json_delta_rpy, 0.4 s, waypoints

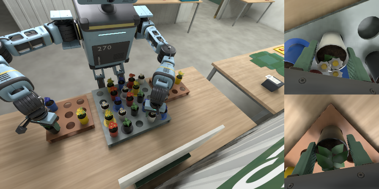R 472 -453 43, 0 0 -100, -56 -83 0, 55. L 620 73 43, 0 0 -100, -56 -83 0, 52. Base. Camera 923 -218 708, -55 35 -76, 44 89 10

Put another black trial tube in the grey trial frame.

{"right": {"position": {"x": 0.0, "y": -0.1, "z": -0.3}, "grip": 0.43}, "left": {"position": {"x": 0.1, "y": 0.2, "z": -0.9}, "rotation": {"roll": 0.0, "pitch": 0.1, "yaw": 0.0}, "grip": 0.61}}
